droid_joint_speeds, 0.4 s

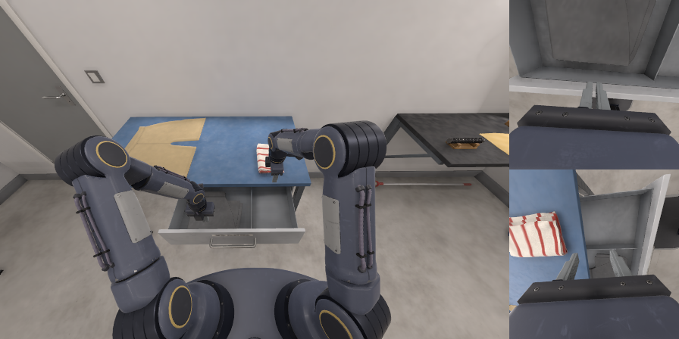R joints -29 47 -22 84 -8 48 108, 557 -94 358, 14 0 -99, -99 -1 -14, 59. L joints 12 46 4 114 -56 28 43, 409 228 205, 0 0 -100, 0 -100 0, 6. Torso joints 593. Base. Camera 52 0 960, 66 -1 -75, -1 -100 0

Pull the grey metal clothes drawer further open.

[0.00, 0.00, 0.00, 0.00, 0.00, 0.00, 0.00, 0.46, -0.05, 0.26, -0.16, -0.08, -0.21, -0.21, 0.20, 0.93, -0.001, 0.000, 0.000, 0.000]
